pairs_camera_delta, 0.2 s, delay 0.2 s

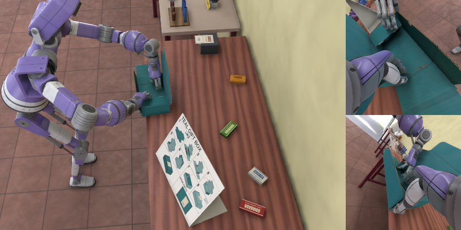R -163 -54 2027, 28 39 88, 29 -91 31, 84, tips 15 -3 124, 21 96 125, 4 95 126, -13 97 122. L -113 -206 2183, 0 40 92, -17 -91 39, 24, tips 14 -42 124, 22 -55 124, 2 -106 124, -13 -107 121. Base. Camera 2399, -2 -62 -79

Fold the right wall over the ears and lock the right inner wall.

R: position x=+20 y=+5 z=-5 rotation rx=-2.0 ry=-1.4 rz=-0.6 grip=-1 thumb thumb_x=+0 thumb_y=+0 thumb_z=+0 index index_x=+0 index_y=+0 index_z=+0 middle middle_x=+0 middle_y=+0 middle_z=-1 ring ring_x=+0 ring_y=+0 ring_z=+0 | L: position x=-2 y=+4 z=+10 rotation rx=+2.0 ry=-0.7 rz=+1.0 grip=-15 thumb thumb_x=-2 thumb_y=-18 thumb_z=-8 index index_x=-1 index_y=+9 index_z=-3 middle middle_x=+2 middle_y=+1 middle_z=+2 ring ring_x=+0 ring_y=+0 ring_z=+0 | base forward=+0 left=+0 turn_left=+0.0
